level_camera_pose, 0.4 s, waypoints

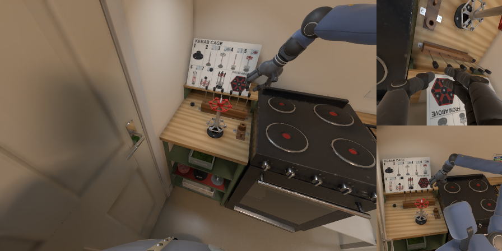R 358 428 718, -28 91 31, -94 -32 7, 20, tips 0 -22 177, 15 21 178, -15 21 179. Base. Camera 655, 0 71 70, 100 1 0
R589607429472591531406468507020t500500500i500500500m500500500 B500500500

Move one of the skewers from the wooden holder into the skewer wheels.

R590616429472591531406468507007t500507500i500492500m500492500
